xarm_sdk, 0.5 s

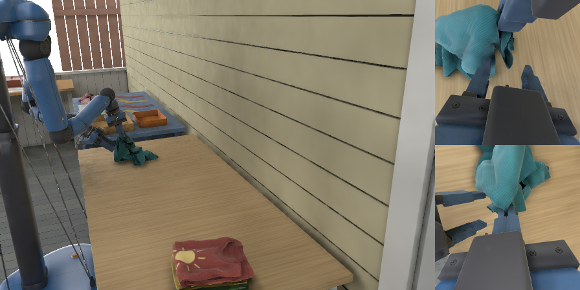R 399 43 169, 23 14 -96, 97 0 23, 4. L 347 46 111, 74 -18 -64, -24 -97 0, 55. Base. Camera 158 -1894 753, 35 88 -33, 93 -38 -3
right.set_servo_cartesian([398.9, 42.7, 169.3, 166.5, -7.8, 92.1])
right.set_gripper_position(33)
left.set_servo_cartesian([346.9, 46.3, 111.3, -179.7, -50.0, -14.1])
left.set_gripper_position(493)
base.move(0.0, 0.0, 0.0)

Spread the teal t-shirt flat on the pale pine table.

right.set_servo_cartesian([398.8, 42.6, 169.5, 166.4, -7.9, 92.1])
right.set_gripper_position(0)
left.set_servo_cartesian([371.1, 40.8, 88.2, -179.7, -50.1, -14.1])
left.set_gripper_position(411)
base.move(0.1, 0.1, 0.0)
